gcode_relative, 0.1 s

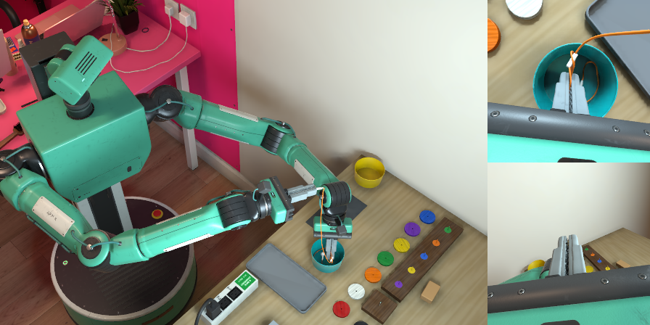R 674 364 1155, 21 97 -8, 98 -21 0, 2. L 695 453 786, 33 -25 -91, -61 -79 0, 1. Camera 1368 -279 2396, -54 34 -77, 56 83 -2

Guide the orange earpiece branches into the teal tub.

T1 G91 G1 X0.0 Y0.4 Z-7.0 A0.0 B0.0 C0.0 S0.0
T2 G91 G1 X-1.1 Y0.7 Z-4.2 A2.2 B2.7 C0.0 S0.3
